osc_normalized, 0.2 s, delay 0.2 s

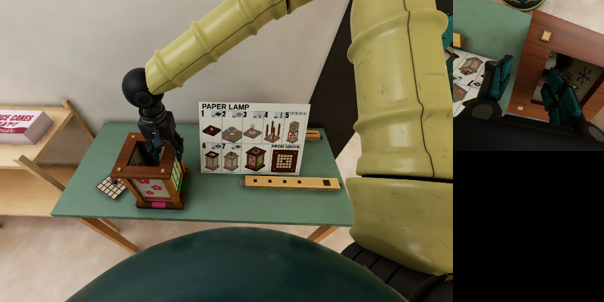R 544 58 250, 0 -1 -100, 28 96 -1, 60. Base. Head -15 52. Camera 123 -20 745, 60 -16 -78, -25 -97 0

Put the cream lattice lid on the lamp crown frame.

[0.100, 0.262, 0.063, 0.000, 0.000, 0.000, -0.06, 0.000, 0.000, 0.000, 0.000, 0.000]
